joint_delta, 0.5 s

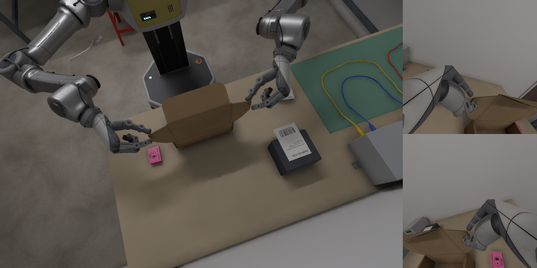R joints 66 68 -50 107 71 -37 93, 745 -165 180, 14 85 -50, 99 -16 0, 6, tips 16 34 135, 17 65 136, 7 47 80, -11 44 71. L joints 65 66 -46 105 76 -39 86, 752 167 180, 11 -86 -50, -99 -13 0, 6, tips 16 -34 134, 17 -66 136, 7 -47 80, -11 -43 71. Torso joints 536. Base. Camera 1023 -35 765, -36 4 -93, 32 94 -9

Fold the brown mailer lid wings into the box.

R503480497503466491530494t502510500i501489500m500500499r500500500 L513489481507467504537494t501492500i502511499m500500500r500500500 B500500500
